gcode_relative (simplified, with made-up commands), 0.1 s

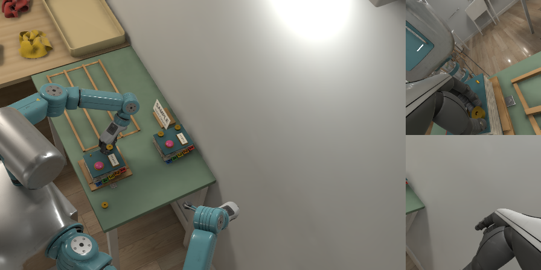R 467 -413 334, 0 0 -100, 100 -9 0, 72, tips 15 -12 123, 16 106 124, 6 44 74. L 467 165 86, 0 0 -100, 99 14 0, 21, tips 15 -28 124, 25 -63 125, 7 -65 125. Base. Camera -103 -664 1665, 47 33 -82, 70 -70 12

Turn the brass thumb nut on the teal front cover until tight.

T1 G91 G1 X0.0 Y0.0 Z0.0 A0.0 B0.0 C0.0 S71.5
T2 G91 G1 X0.0 Y0.0 Z0.0 A0.0 B0.0 C0.0 S24.1
T2 M100 (index) 0.0 -1.0 0.0
